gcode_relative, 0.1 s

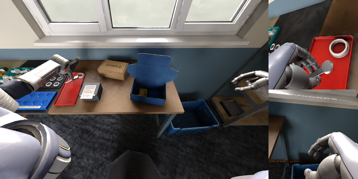R 520 -441 216, 16 48 -86, 98 -18 9, 29, tips 14 25 124, 24 69 126, 6 69 125, -10 40 66, -22 39 59. L 559 579 57, 0 0 -100, -54 -84 0, 11, tips 15 -33 124, 23 -59 125, 6 -58 125, -10 -42 56, -22 -42 51. Base. Head 10 50. Camera 109 14 577, 63 11 -77, 17 -99 0

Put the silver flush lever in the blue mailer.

T1 G91 G1 X0.0 Y0.0 Z0.0 A0.0 B0.0 C0.0 S29.3
T2 G91 G1 X0.0 Y-9.9 Z14.6 A-0.2 B0.0 C-2.3 S0.0
